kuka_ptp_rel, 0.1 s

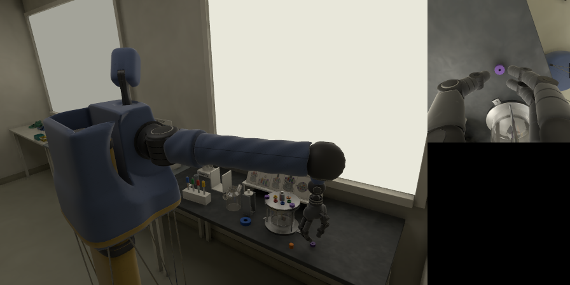R joints 97 71 -123 103 -64 -4 -33, 623 -582 64, -1 -1 -100, -90 44 0, 34, tips 0 -29 176, 15 28 178, -15 28 178. Torso joints 808. Base. Camera -448 -1109 954, 63 71 -33, 73 -68 -6

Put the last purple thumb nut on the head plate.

PTP_REL {A1 -1.00, A2 -0.33, A3 -0.05, A4 -0.42, A5 0.96, A6 -0.30, A7 -0.12}
